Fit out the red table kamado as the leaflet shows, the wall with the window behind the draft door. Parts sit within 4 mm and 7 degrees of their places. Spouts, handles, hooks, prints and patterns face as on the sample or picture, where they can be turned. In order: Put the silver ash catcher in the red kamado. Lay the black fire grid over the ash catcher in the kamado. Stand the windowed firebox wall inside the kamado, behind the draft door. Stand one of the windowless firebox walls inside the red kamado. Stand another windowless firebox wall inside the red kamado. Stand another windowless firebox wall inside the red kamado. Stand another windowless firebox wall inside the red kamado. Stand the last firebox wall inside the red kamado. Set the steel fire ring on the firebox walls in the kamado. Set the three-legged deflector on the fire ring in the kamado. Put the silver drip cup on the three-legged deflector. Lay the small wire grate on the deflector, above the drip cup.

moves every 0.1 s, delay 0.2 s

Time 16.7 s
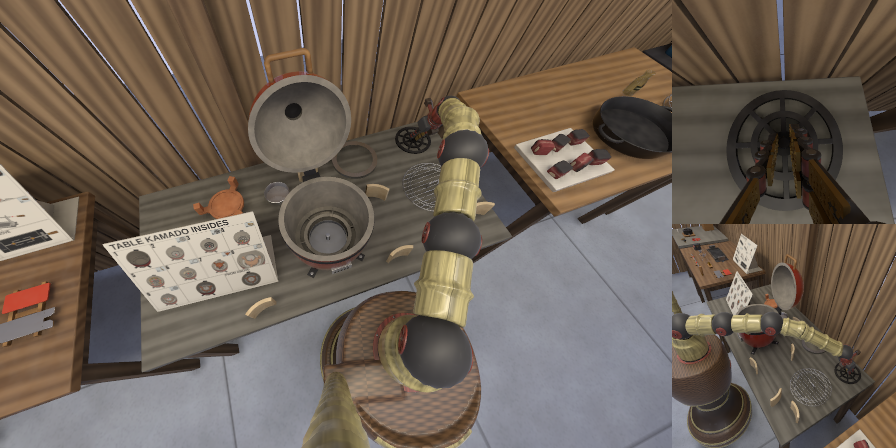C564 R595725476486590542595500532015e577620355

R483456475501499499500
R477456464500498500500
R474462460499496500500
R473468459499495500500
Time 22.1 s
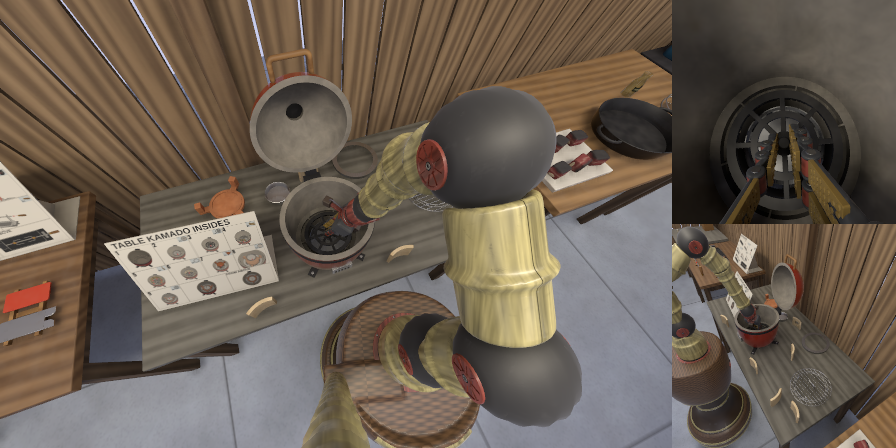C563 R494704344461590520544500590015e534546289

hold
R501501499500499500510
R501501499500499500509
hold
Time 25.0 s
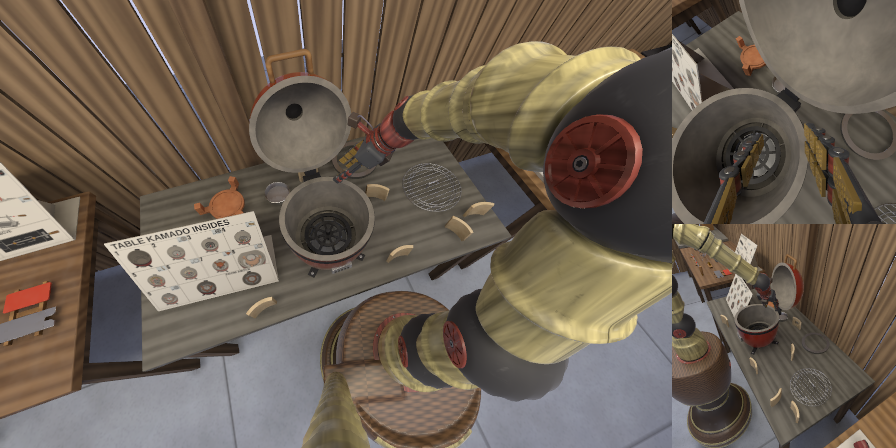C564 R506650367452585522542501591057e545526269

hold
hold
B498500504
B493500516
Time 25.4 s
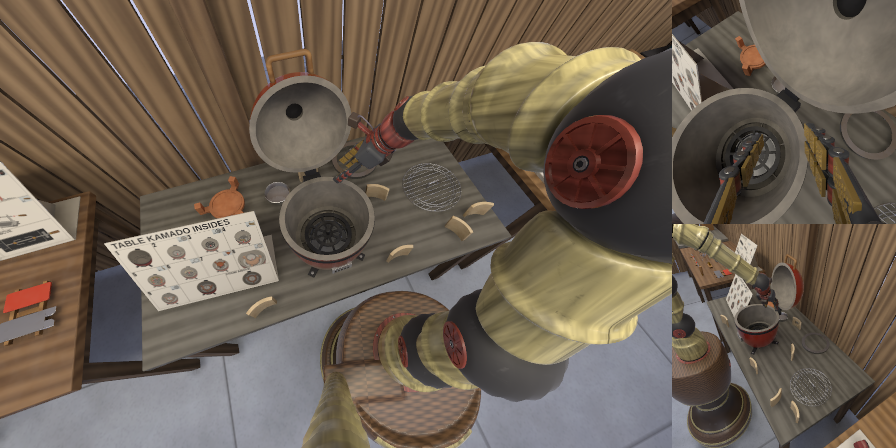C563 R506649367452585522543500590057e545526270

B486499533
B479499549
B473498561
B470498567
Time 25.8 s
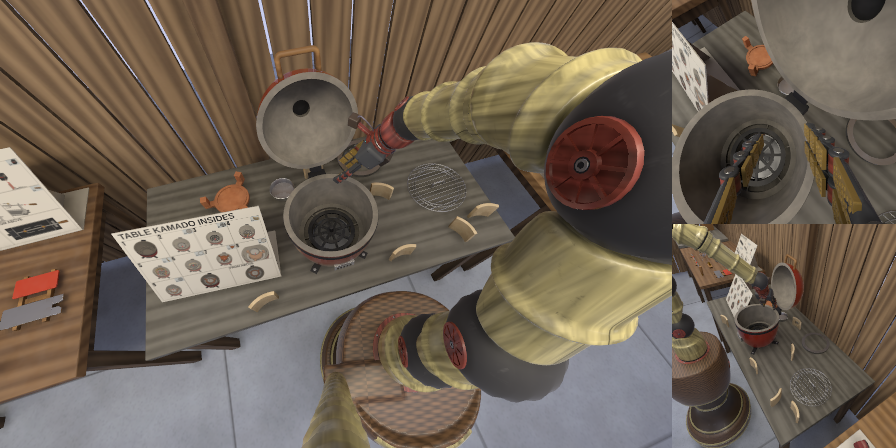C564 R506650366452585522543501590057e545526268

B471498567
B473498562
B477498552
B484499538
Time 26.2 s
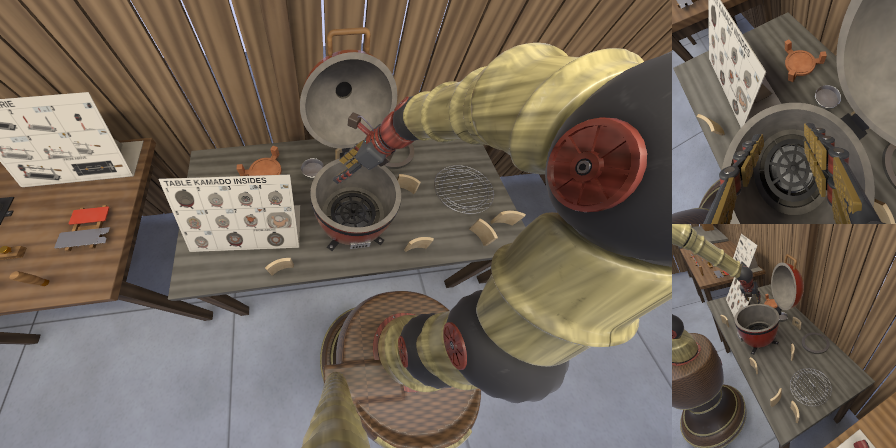C563 R506649367453585522543500590057e545526269

B492500520
hold
hold
hold
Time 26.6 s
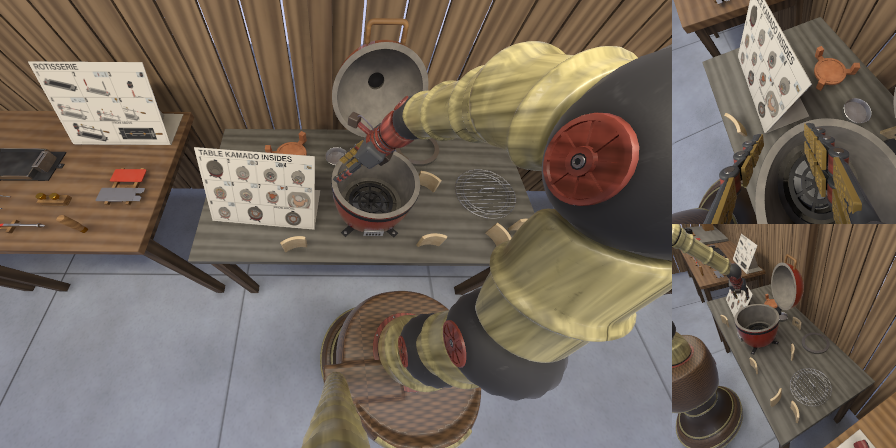C563 R506649368453585522543500590057e545526272

hold
hold
hold
hold
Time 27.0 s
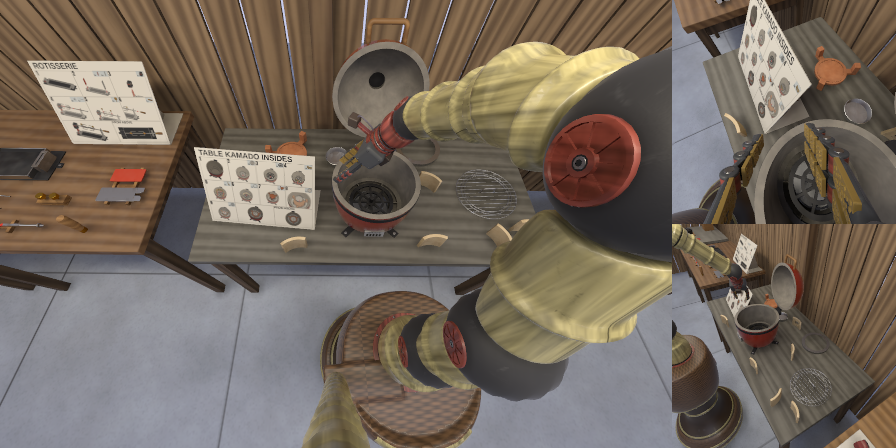C563 R506649367453585522543500590057e545526269

R503498500
R510497503
R519496507
R532500514501500501500
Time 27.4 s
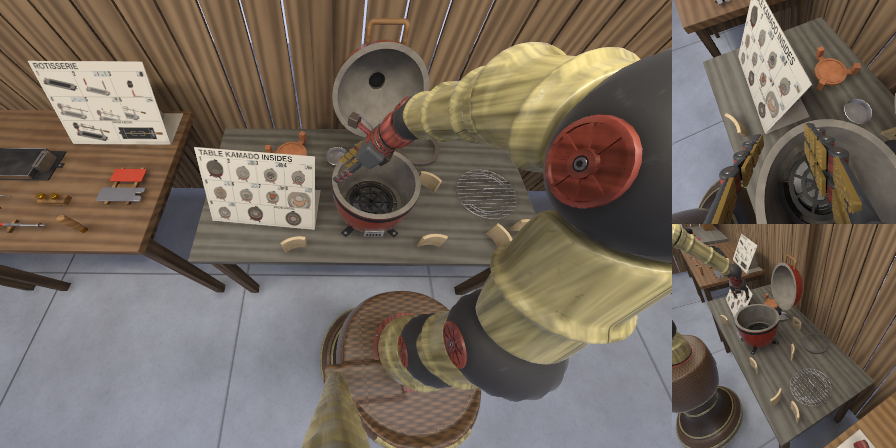C563 R507649367453585522543500590057e545526270

R543504520501500502500
R549508522501500503500
R549508524502499504500
R548510525503499505500
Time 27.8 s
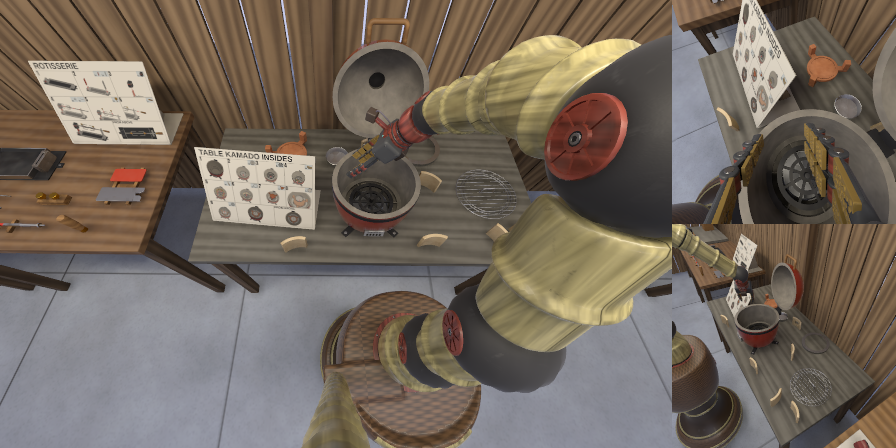C563 R519650373451584523543500590057e548527275

R548511525503500505500
R547512526503500505500
R545512528503500505500
R543514530503500505500
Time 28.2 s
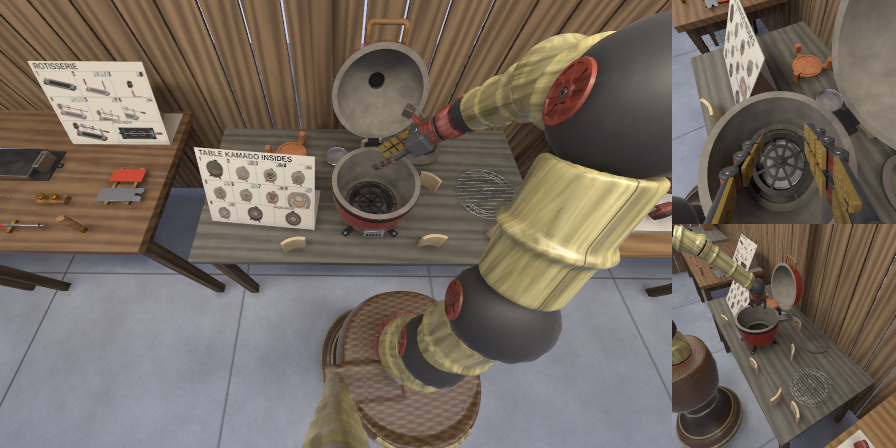C564 R541655385444579525541501591057e560534292

R540515532503500505500
R537517534503500505500
R534518536503500505500
R529519540503500505500
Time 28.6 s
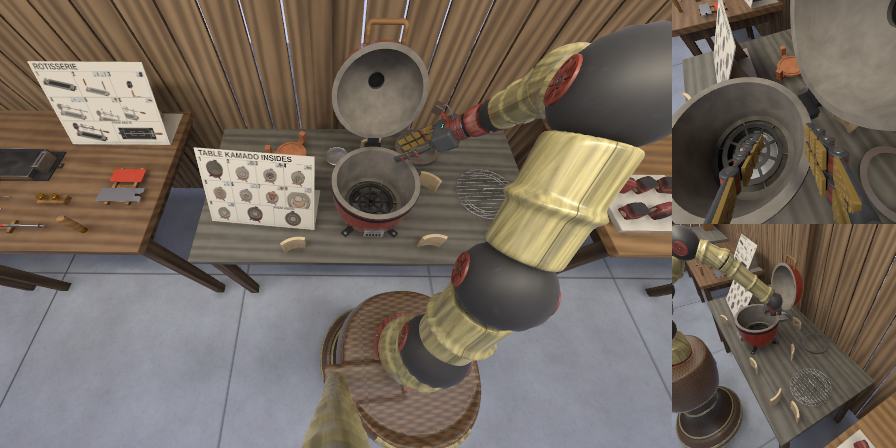C564 R557661396438574527541501591057e569542304

R523521543503500505500
R514523544503500505500
R506525545503500506500
R497527545504500506500
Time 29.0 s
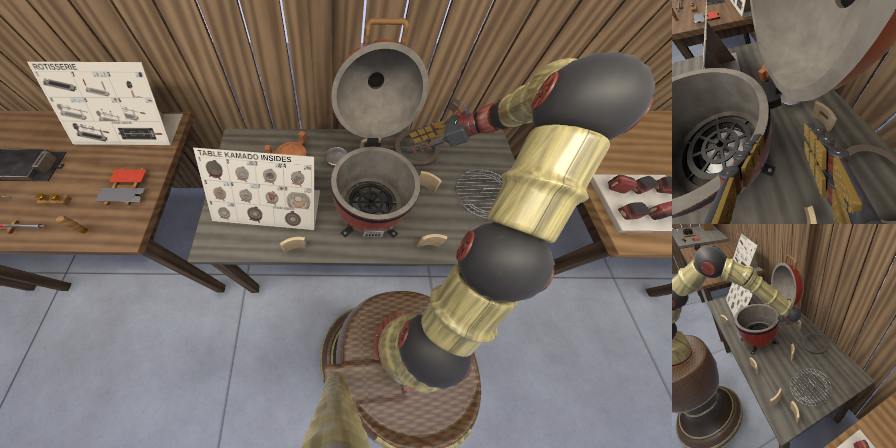C564 R571671416431567529539501592057e583563323

R489528544503501505500
R482528542503501504500
R476528540503501503500
R472530537
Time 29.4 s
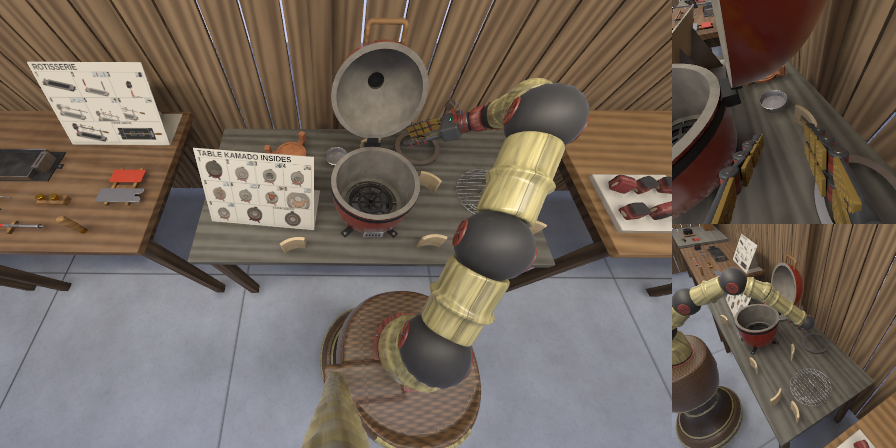C564 R571682432426560530538501592057e586578334

R470530535
R468529532501501500500
R468528528
R472523519
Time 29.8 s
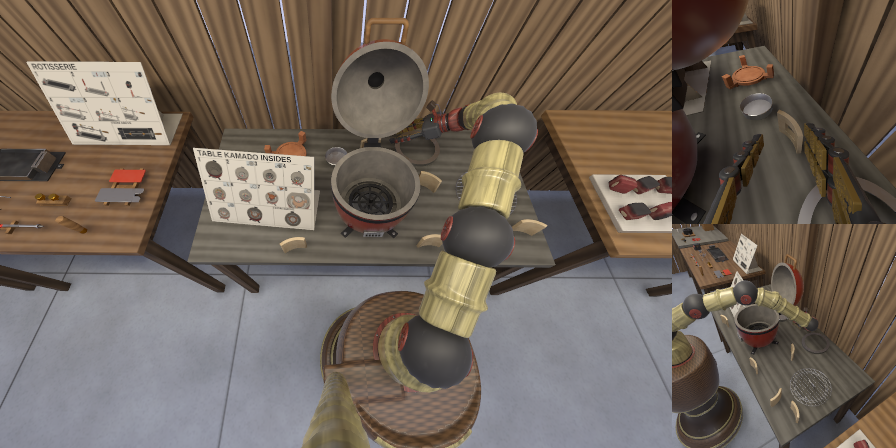C564 R560697450424558531538501592057e581601347

R480516510
R489506504
hold
hold
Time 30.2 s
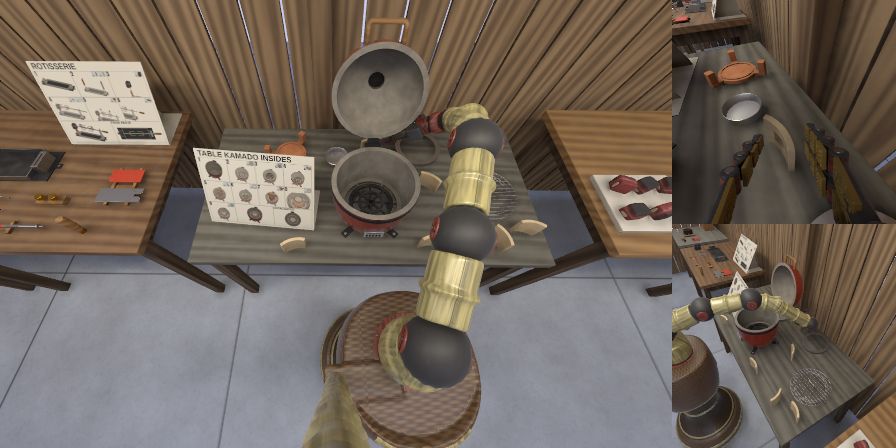C564 R551707458424558531538500592057e578610351

hold
hold
hold
R497497498
hold
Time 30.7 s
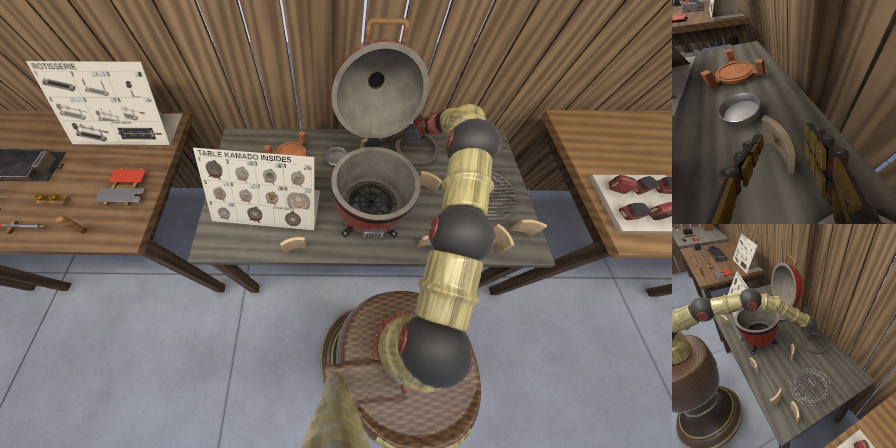C564 R551707458425557532539500592057e577609351

hold
hold
R493504499500502500500
R486510499500503500500
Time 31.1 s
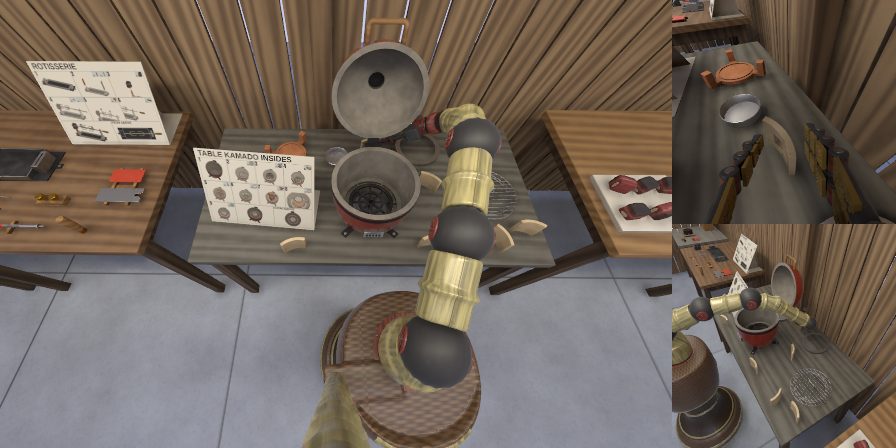C564 R550706458425558532539500592057e577609351

R482516501500503500500
R482517504500502500460
R485515505500502500460
R489510504500501500460
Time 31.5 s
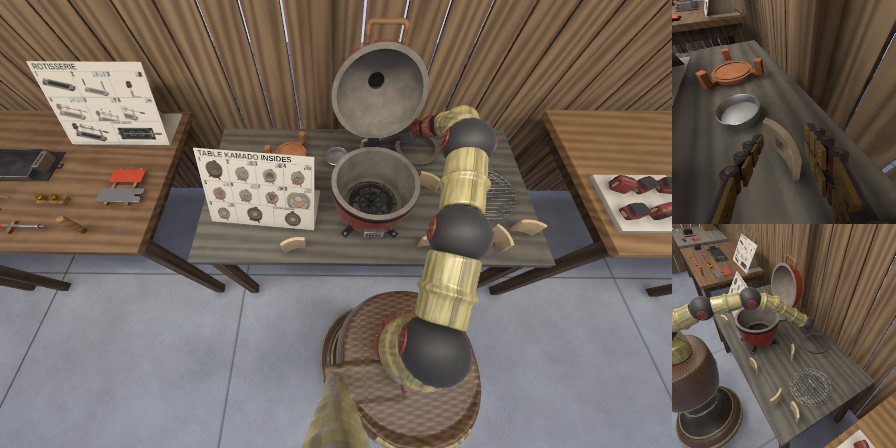C564 R545712459426557534542500591057e574612353

R494504501
hold
hold
R500498499501500500460
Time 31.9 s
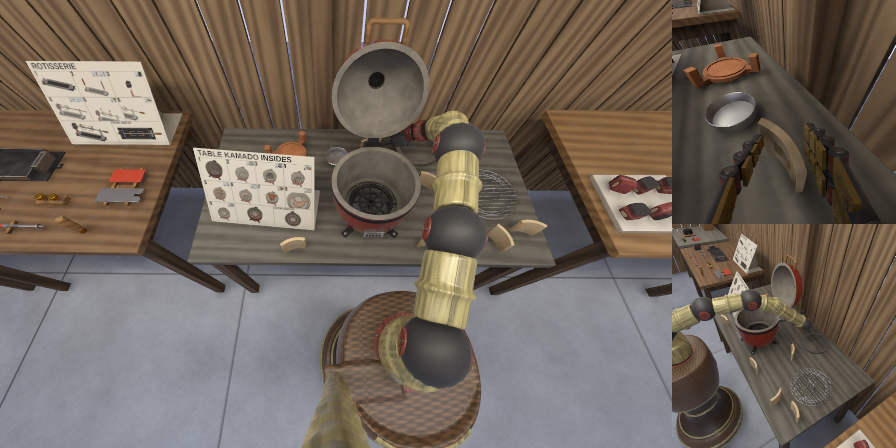C564 R541716460426557535543501590054e572614353

R500498499500500500460
R499499499500500500465
R499498499
hold
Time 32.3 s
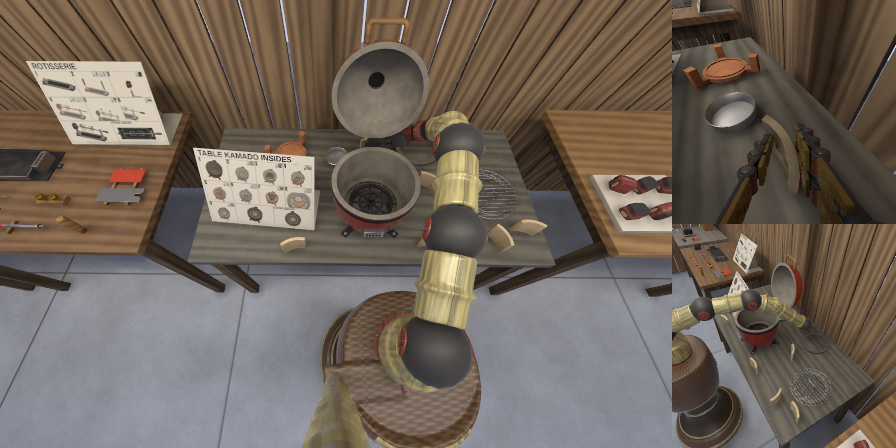C564 R541716461426557535543501590021e572614354

hold
hold
hold
R500498498
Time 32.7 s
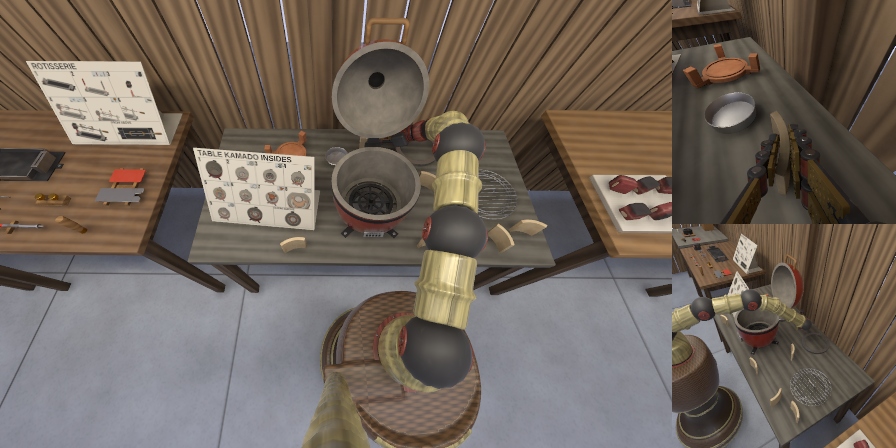C564 R541716461426557535543500590014e572614353

hold
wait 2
R501488498
R503479495
R509473488
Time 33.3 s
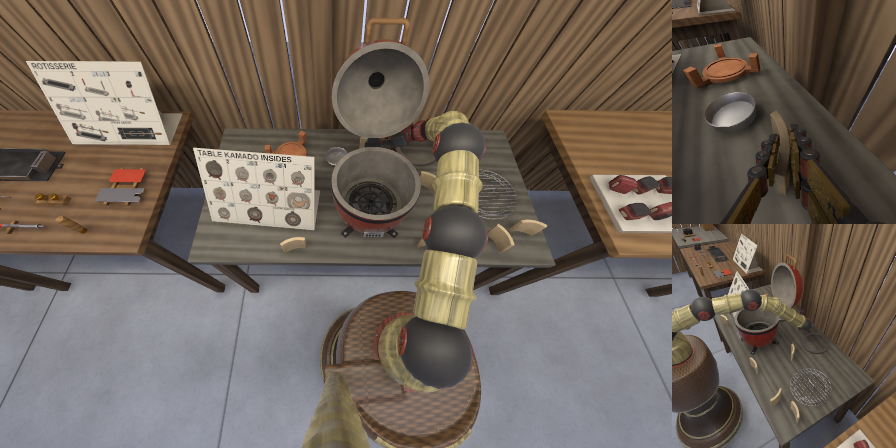C564 R541716460426557535543500590013e572613353

R516476478
R524480469
R530485462
R533490458499499500500
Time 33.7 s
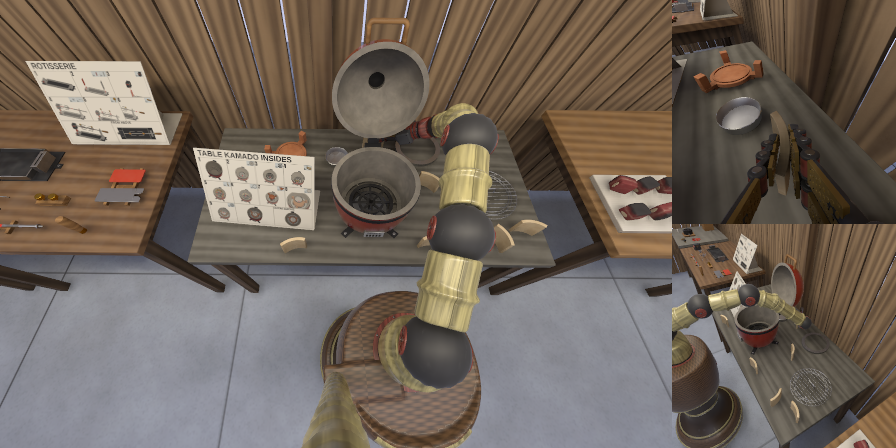C564 R546707454426557536544500590013e576600348

R534493457
R533495456
R533495455
R532495455499499500500
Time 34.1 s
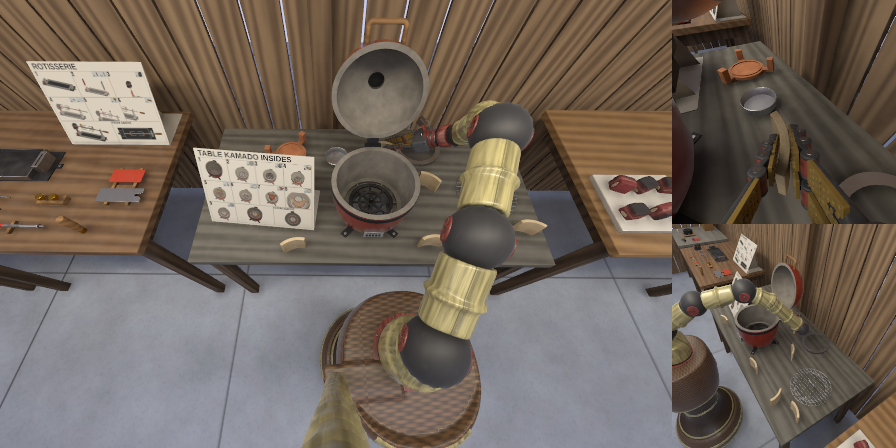C564 R558704439426557536544500590013e582592342

R532496454
R531498454
R531500454
R531503454499499500500
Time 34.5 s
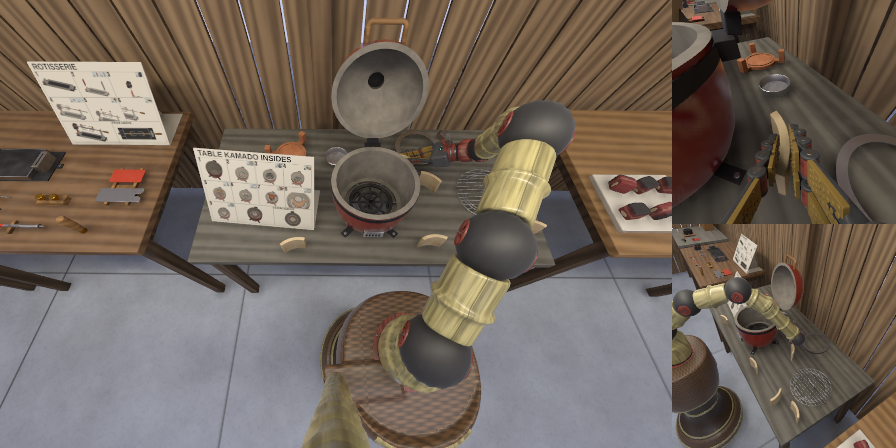C564 R572702420426557535543501590013e591585334

R531506454
R530510454
R529514457499500500500
R523518465
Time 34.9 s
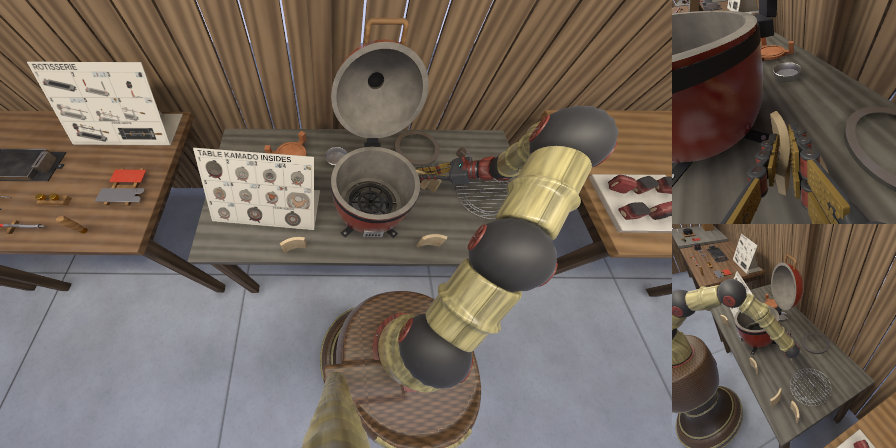C564 R587705399426557535543501590013e602581323

R516522475
R509521487
R503516495
R499508498
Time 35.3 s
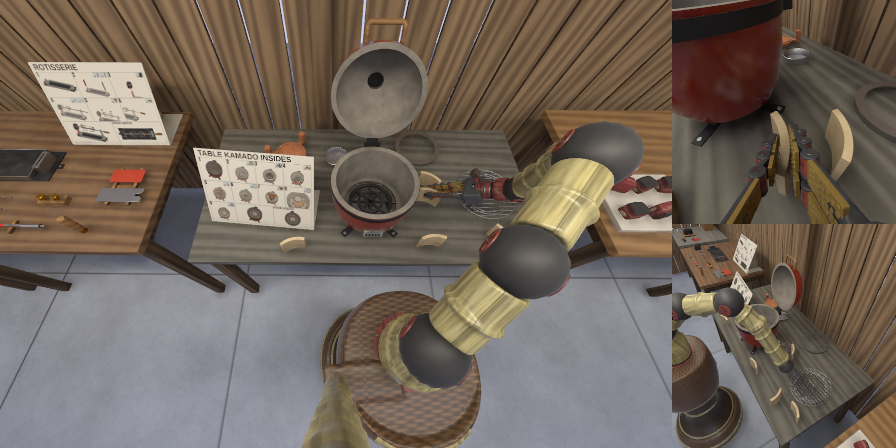C564 R596713386426557534543502590013e610586320

Re505504505
hold
hold
R499499499500500500525
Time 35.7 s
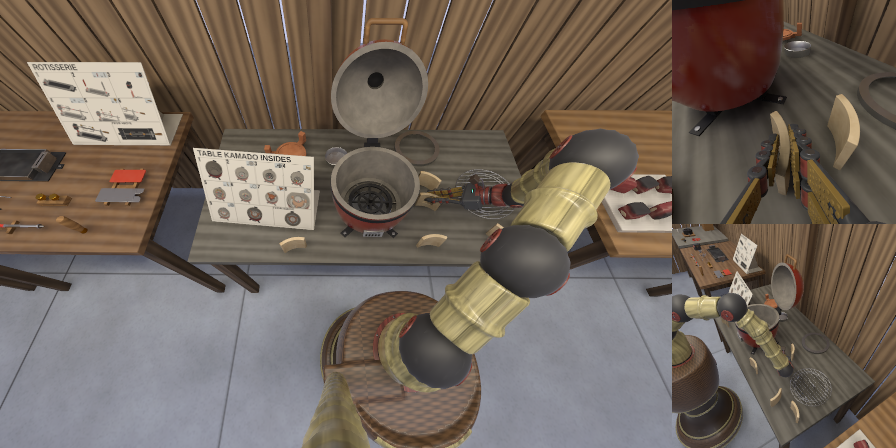C564 R596716386426558534543502590013e610588321

hold
hold
hold
hold
hold
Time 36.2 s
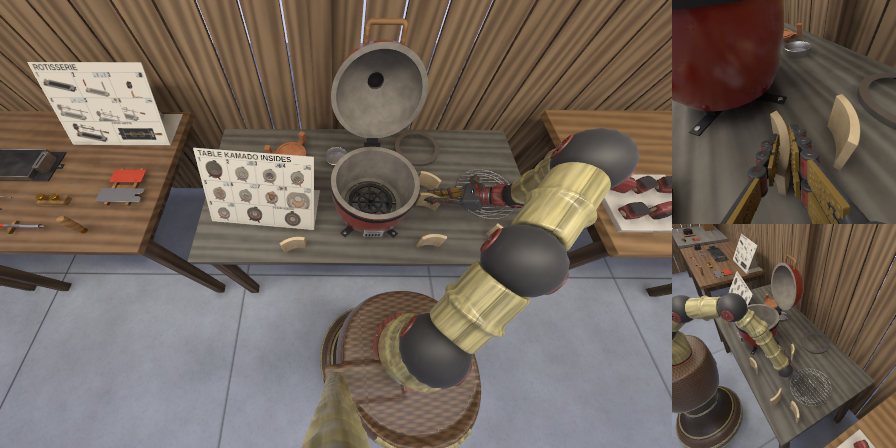C564 R596716386426557534543502590015e611588321

hold
hold
hold
hold
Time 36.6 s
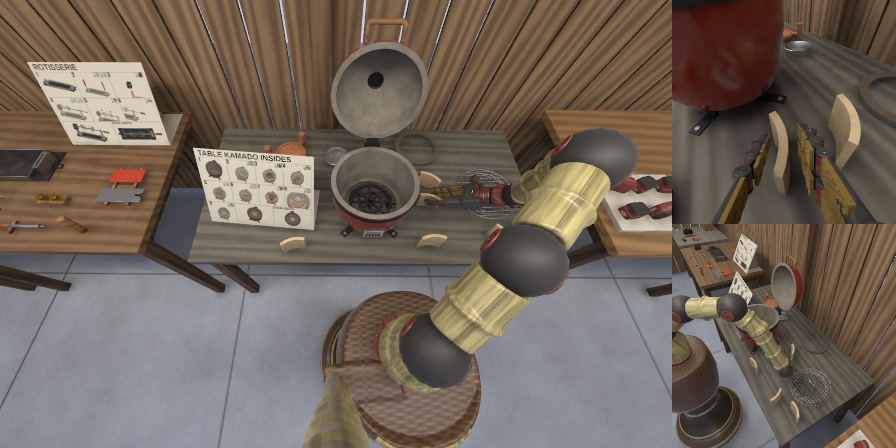C564 R596717386426557534543502590039e611588321

R506491496
R513482493
R519475491500498499500
R518475490499495499500
R513480493499490497500
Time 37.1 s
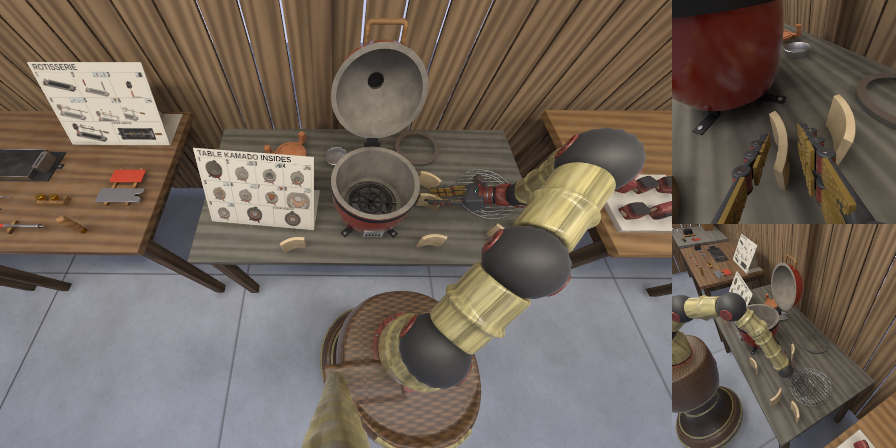C564 R600712384426558534543502590039e612584317

R506487495499485496500
R501492498498482495500
R500494498498481495500
R500493498499481494500
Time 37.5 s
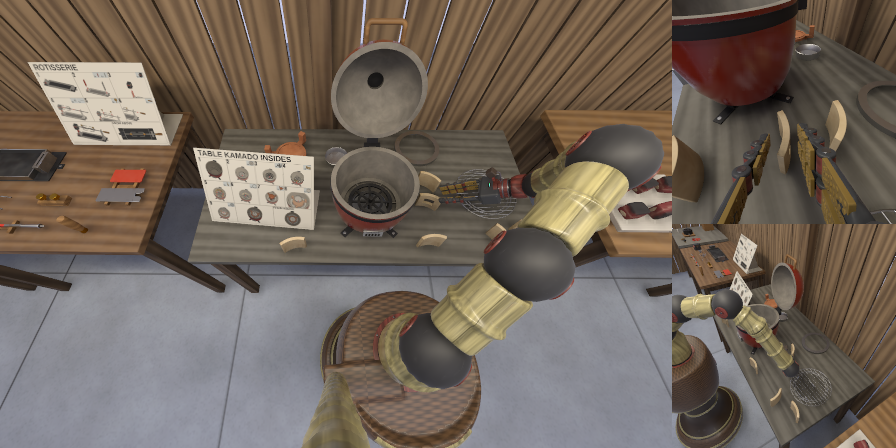C563 R605706382424561524531501595039e611582318

R500493497500482494500
R499493497500482495500
R498495497500482495500
R498495499501481494500
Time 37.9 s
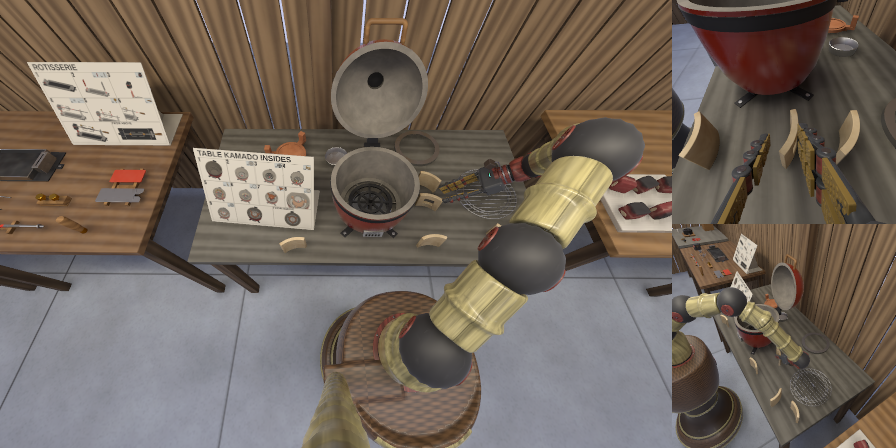C564 R605703381426567502504502600039e608583322

R499494499502481494500
R499494499502482495500
R498494498501482495500
R498494498502482495500
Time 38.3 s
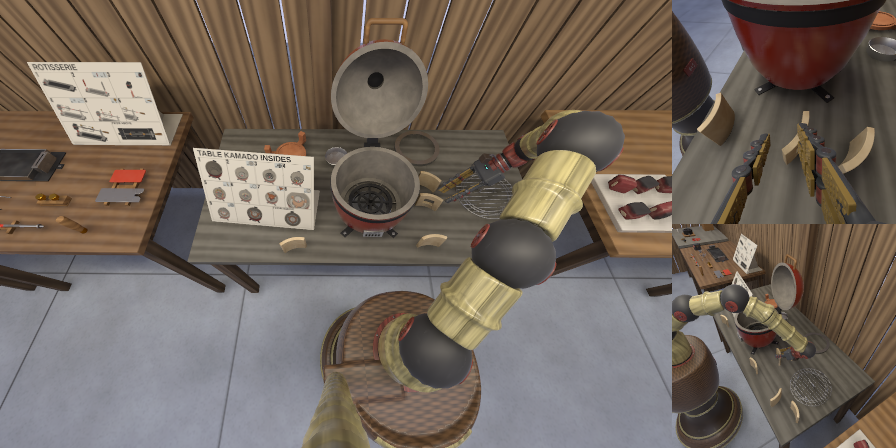C564 R605702380435574481474501597039e602584328

R498494499503482495500
R498494500503482495500
R498494500503482495500
R498494500503482495500
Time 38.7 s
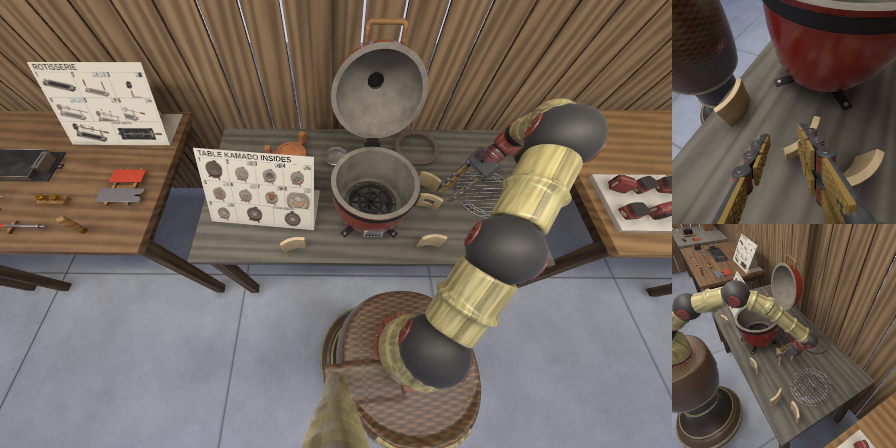C564 R605700380445578470453501588039e598583330

R498494500504481496500
R497495500504481496500
R497495500504482496500
R497495500505482496500
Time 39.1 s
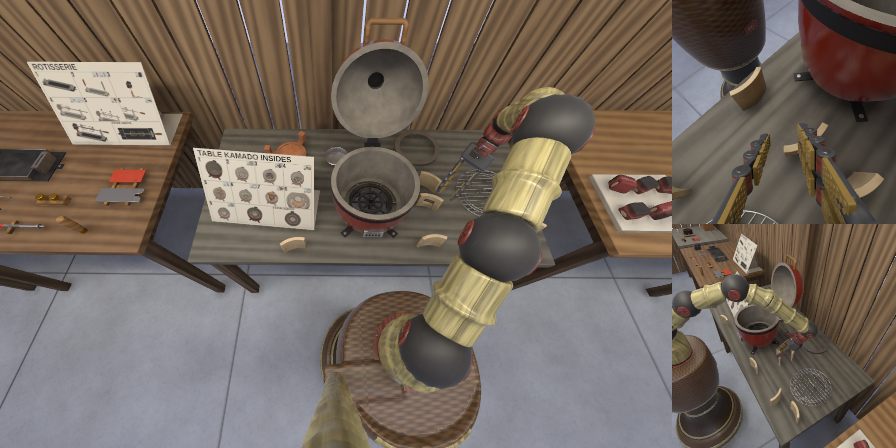C564 R605698380460583461431501572039e591580332

R497495500505482497500
R497496500505482497500
R497496501505482498500
R496496501505482498500
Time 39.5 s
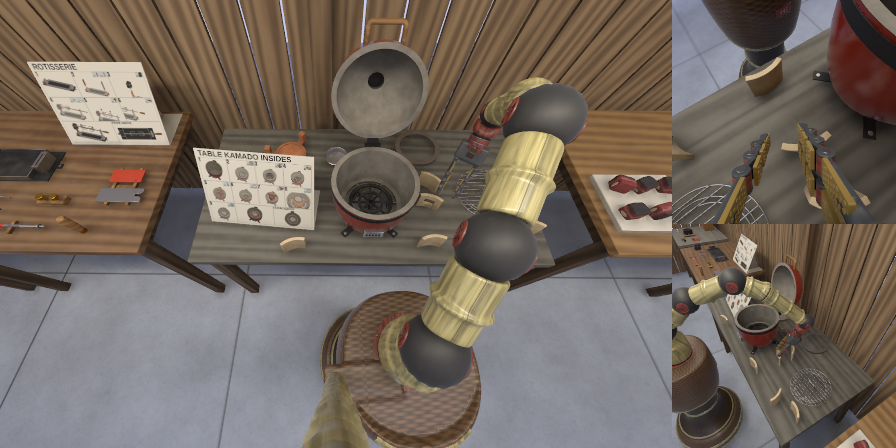C564 R604697381476587458414501551039e585575332

R496495501505482498500
R496496500505482498500
R496496501506482499500
R496497501506482500500
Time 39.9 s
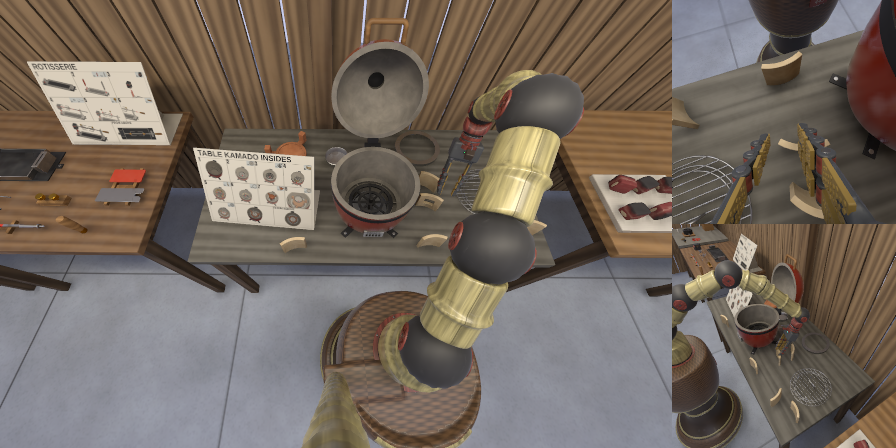C564 R603696382491591460403501523039e577569330

R496496502506482500500
R496497502506481500500
R495497501505482500500
R495498501505482501500
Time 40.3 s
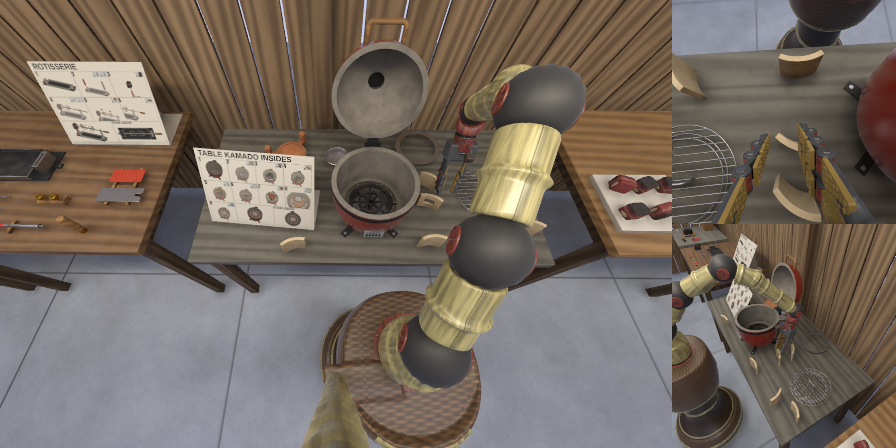C564 R602696383500594466400500500039e574565328

R495498501506482501500
R496498501506482501500
R496498502505482502500
R495499502505482503500
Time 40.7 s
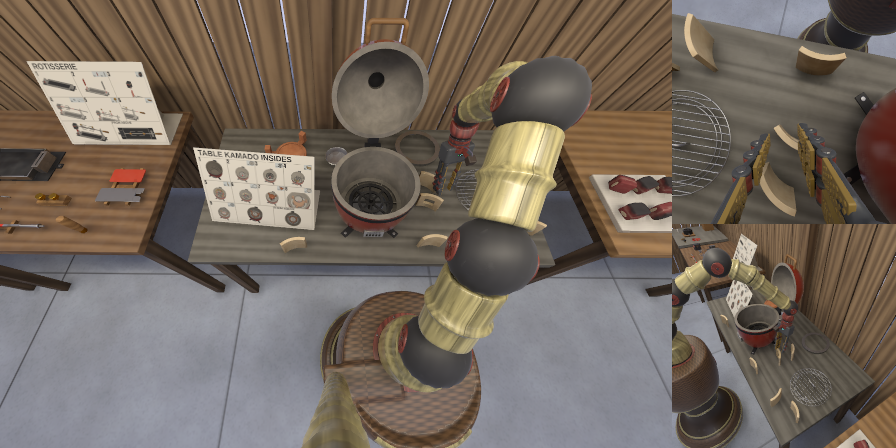C564 R600695384508597476405500469039e570560323

R495500502505482503500
R496500501505482503500
R496499501505482503500
R496500500504482503500
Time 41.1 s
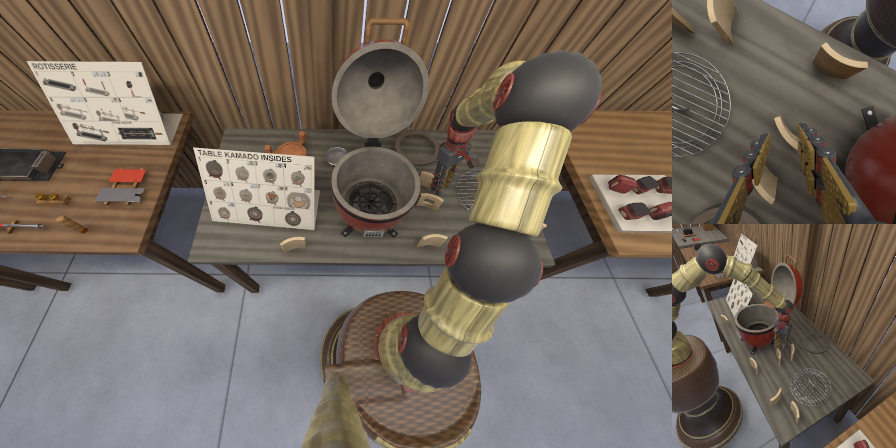C564 R598696385509599486416500445039e569557320

R496501501504482504500
R495502501504482504500
R495502501504482504500
R495503501503482504500
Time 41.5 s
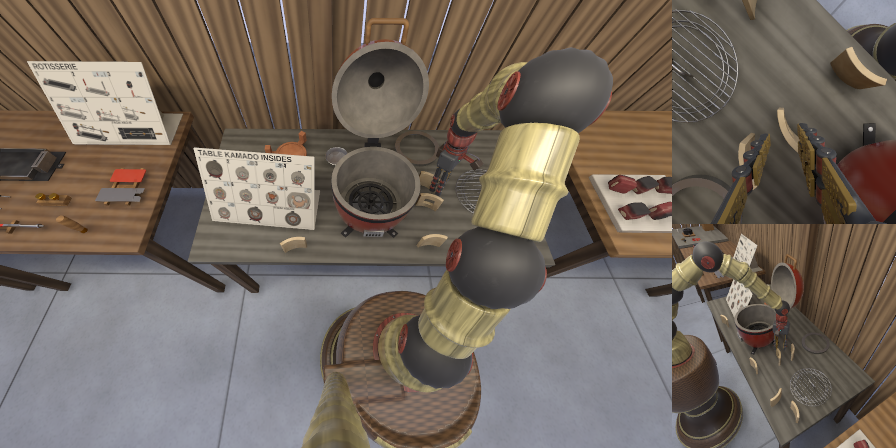C564 R597697386506600494434500425039e569555318

R496505501503484504500
R497510501502488504500
R498512500501493502500
R499509499
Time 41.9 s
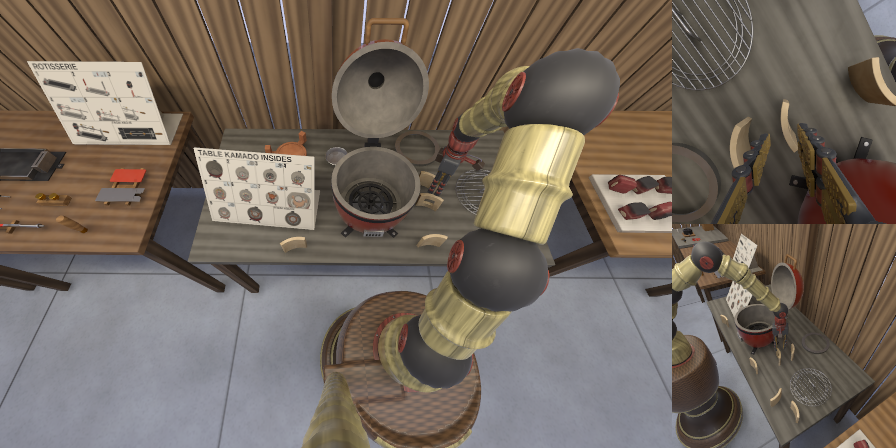C564 R595700387501600499455500411039e570556318

hold
hold
hold
R500505497500497500500
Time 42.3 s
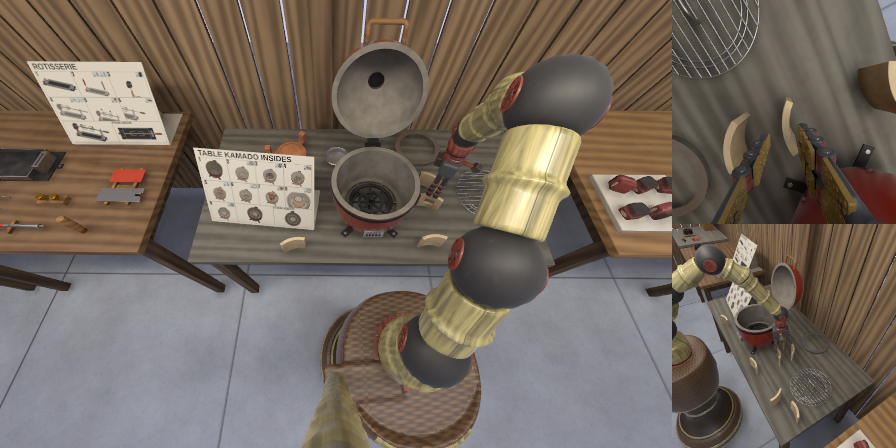C564 R595703387500600500458500409039e571557319

R501514495500494500500
R501523495500494500500
R501525497500496500461
R500523498
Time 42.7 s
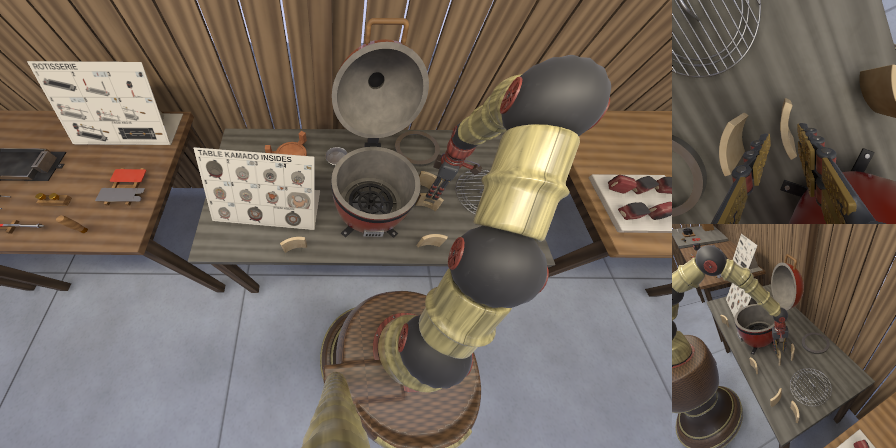C564 R595706386500600500462500407039e572559321

R499516499
R499508499
Re503500507
hold
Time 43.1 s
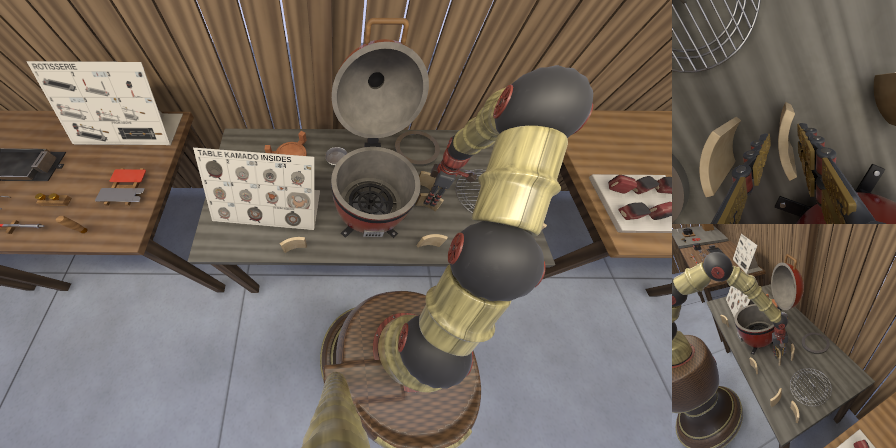C564 R595716385500600499466499406038e573565325

hold
hold
hold
hold
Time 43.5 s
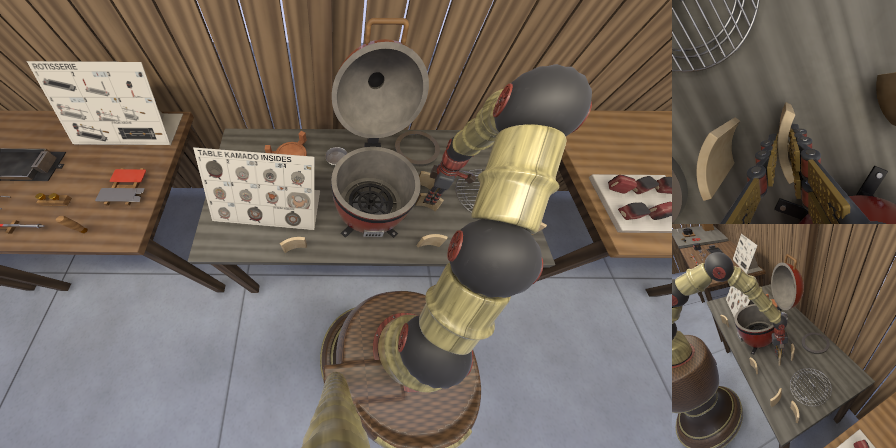C564 R595717385500600500466500406014e574565326

hold
R499499500
hold
hold
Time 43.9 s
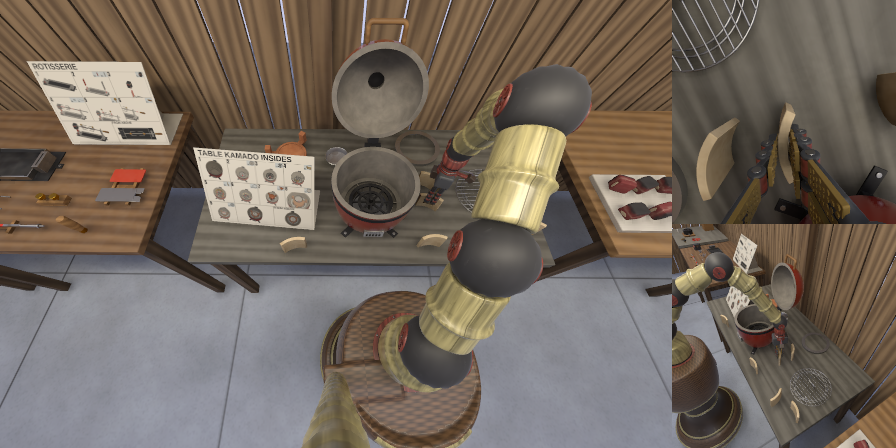C564 R595717385500600499465499406014e574565326

R499499499501500500500
hold
R499497499
R499488499
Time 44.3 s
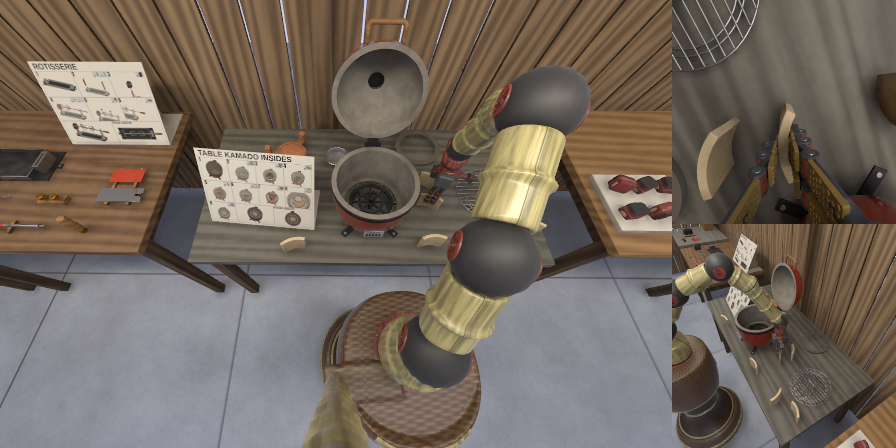C564 R595717386500600499466499406014e574565326

R499475499500501500500
R499460499500506500500
R498450498500511500500
R497452498500516500500
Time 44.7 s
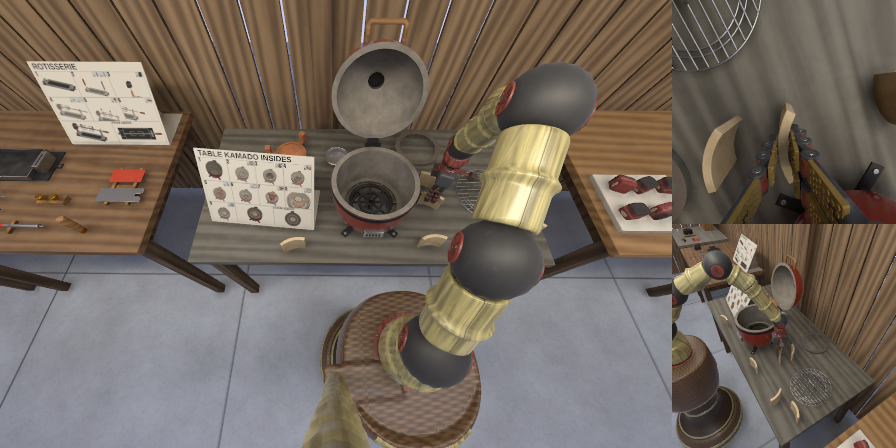C564 R595711385500600500464500407014e572559321

R497460497500518500500
R497468497499519500500
R496470498499520500500
R495473497500520500500
